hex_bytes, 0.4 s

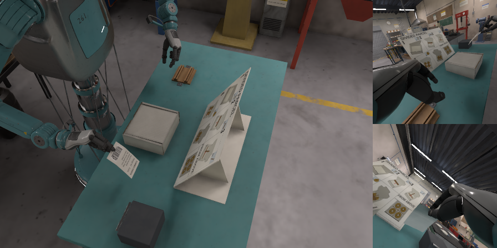R -259 882 594, 80 57 -18, 54 -82 -19, 0, tips 15 42 124, 17 53 125, 6 45 63. L -90 930 1078, -29 86 -43, -65 15 75, 17, tips 15 -24 125, 16 -69 126, 6 -43 74. Base. Camera 1057, -1 78 62, 100 1 0

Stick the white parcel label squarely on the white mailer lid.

8887FD815800800800FFF8008008008008008008008008008237D281D800800800D378008008008008008008008008007FF804800
